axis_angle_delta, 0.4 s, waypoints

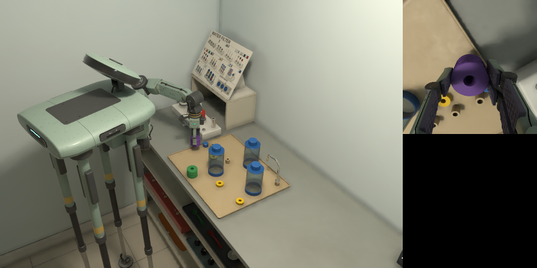R 520 -105 83, 0 0 -100, 76 65 0, 52. Base. Camera -617 -1264 1243, 59 57 -57, 70 -72 0

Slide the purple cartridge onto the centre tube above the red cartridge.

position: 11.5 6.5 10.6; rotation: 0.87 -0.37 0.33 0.2; gripper: 4.6
base: 0.0 0.0 0.0
